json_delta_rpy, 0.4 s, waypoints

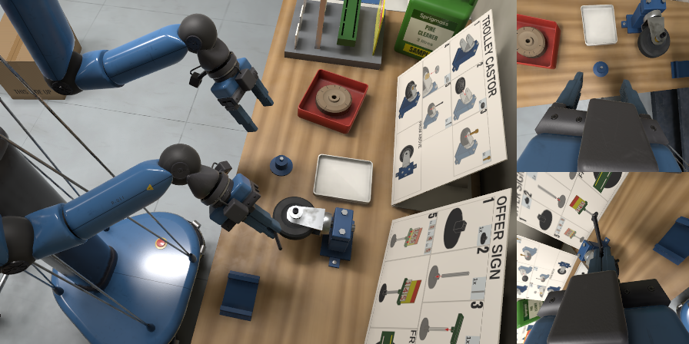R 553 -22 168, 79 -15 -60, -54 -64 -54, 5. L 470 238 186, 55 -15 -82, -25 -97 0, 70. Base. Camera 615 -342 962, -13 48 -87, 98 21 -3

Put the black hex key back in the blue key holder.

{"right": {"position": {"x": -19.8, "y": -35.1, "z": -21.9}, "rotation": {"roll": -23.5, "pitch": 16.2, "yaw": 23.5}, "grip": 0.00}, "left": {"position": {"x": 0.2, "y": 0.3, "z": -0.2}}, "base": {"forward": 0.1, "left": 0.0, "turn_left": 0.0}}
